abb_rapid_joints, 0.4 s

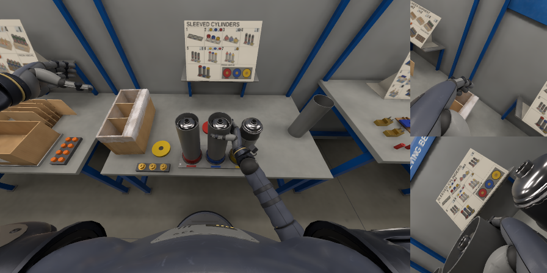R joints -7 14 -21 106 -22 -2 124, 526 -63 1013, 50 86 5, 86 -50 1, 96, tips 7 -7 123, 18 111 119, 2 110 123, -14 111 120, -29 110 98. L joints 34 112 -34 131 50 -25 133, 503 363 1274, 61 -62 -50, -71 -70 0, 96, tips 15 28 114, 21 -121 114, 4 -122 115, -12 -123 112, -29 -118 91. Torso joints 806. Base. Head 0 55. Camera 125 0 1506, 57 0 -82, 0 -100 0
T_ROB_R: MoveAbsJ [-6.8,14.1,-20.8,105.9,-22.1,-1.5,123.8], vmax, fine, tool0;
T_ROB_R: g_MoveTo 96.0;
T_ROB_R: Set_thumb [6.9,-6.7,123.2];
T_ROB_R: Set_index [18.2,111.5,119.4];
T_ROB_R: Set_middle [2.0,110.2,123.4];
T_ROB_R: Set_ring [-14.2,110.8,119.7];
T_ROB_R: Set_little [-28.6,109.8,98.1];
T_ROB_L: MoveAbsJ [34.1,112.1,-34.2,130.5,49.9,-25.1,132.9], vmax, fine, tool0;
T_ROB_L: g_MoveTo 96.0;
T_ROB_L: Set_thumb [15.3,28.1,113.8];
T_ROB_L: Set_index [21.1,-121.4,114.2];
T_ROB_L: Set_middle [3.8,-122.0,115.1];
T_ROB_L: Set_ring [-12.3,-122.7,112.0];
T_ROB_L: Set_little [-28.7,-118.3,91.1];
Set_torso [805.9];
Set_base [0.0,0.0,0.0];
Set_head [-0.1,55.0];

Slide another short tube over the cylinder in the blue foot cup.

T_ROB_R: MoveAbsJ [-7.1,13.2,-20.4,104.7,11.3,-0.1,89.4], vmax, fine, tool0;
T_ROB_R: g_MoveTo 87.6;
T_ROB_R: Set_thumb [15.9,34.6,124.3];
T_ROB_R: Set_index [20.3,93.5,124.5];
T_ROB_R: Set_middle [3.9,97.7,124.6];
T_ROB_R: Set_ring [-12.7,104.1,121.8];
T_ROB_R: Set_little [-27.9,107.9,99.5];
T_ROB_L: MoveAbsJ [34.2,112.4,-34.4,130.6,50.0,-24.9,133.0], vmax, fine, tool0;
T_ROB_L: Set_thumb [14.9,28.8,113.1];
T_ROB_L: Set_index [21.1,-121.6,113.9];
T_ROB_L: Set_middle [3.8,-122.2,114.7];
T_ROB_L: Set_ring [-12.3,-122.9,111.5];
T_ROB_L: Set_little [-28.1,-118.6,91.2];
Set_base [-0.1,0.0,0.0];
